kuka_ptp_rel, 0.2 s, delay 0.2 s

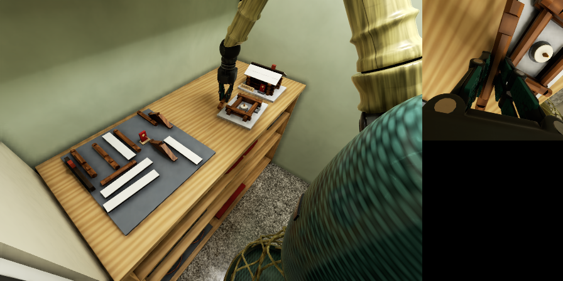R joints 145 17 -20 113 -3 -28 57, 619 -492 97, 0 1 -100, -99 -16 0, 19. Torso joints 655. Base. Camera 285 261 639, 33 -61 -73, -87 -50 3

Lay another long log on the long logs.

PTP_REL {A1 0.09, A2 0.88, A3 -1.86, A4 0.30, A5 0.89, A6 0.56, A7 0.84}
GRIP(11.5)
